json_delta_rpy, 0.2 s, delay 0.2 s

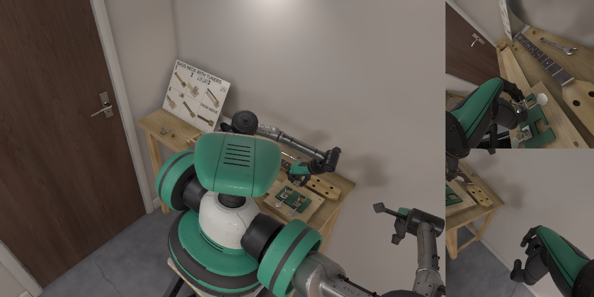R 391 -377 1068, 0 0 -100, 98 22 0, 18, tips 17 24 106, 17 70 108, 7 43 74, -10 41 66, -21 39 59. L 472 6 962, -1 1 -100, -1 -100 -1, 22, tips 14 -28 124, 23 -66 125, 7 -65 125, -10 -43 56, -22 -42 51. Base. Camera -373 -349 1890, 56 51 -65, 67 -74 0

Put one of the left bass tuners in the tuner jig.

{"right": {"grip": 0.19}, "left": {"position": {"x": 0.6, "y": -0.6, "z": -17.2}, "grip": 0.08, "thumb": {"thumb_x": 0.9, "thumb_y": 0.1, "thumb_z": 0.8}, "middle": {"middle_x": -0.9, "middle_y": -0.1, "middle_z": 0.1}}}
